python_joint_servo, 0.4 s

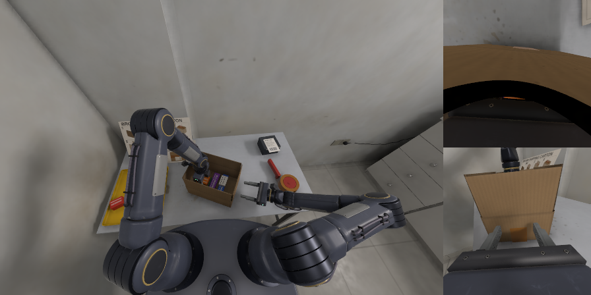R joints 73 78 27 110 35 37 13, 354 -142 89, 36 91 -21, 93 -36 0, 69. L joints -16 64 -8 102 -34 22 114, 435 89 65, 0 0 -100, 93 -36 0, 48. Torso joints 590. Base. Camera 48 -5 867, 61 -2 -79, -4 -100 0
right.servo_j([1.269, 1.367, 0.479, 1.914, 0.605, 0.638, 0.228])
right.gripper.move(0.069)
left.servo_j([-0.283, 1.120, -0.147, 1.785, -0.596, 0.376, 1.984])
left.gripper.move(0.048)
torso.move(0.590)
base.move(0.000, 0.000, 0.000)

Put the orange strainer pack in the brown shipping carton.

right.servo_j([1.269, 1.366, 0.479, 1.915, 0.605, 0.638, 0.229])
left.servo_j([-0.282, 1.142, -0.152, 1.773, -0.596, 0.366, 1.983])
left.gripper.move(0.060)
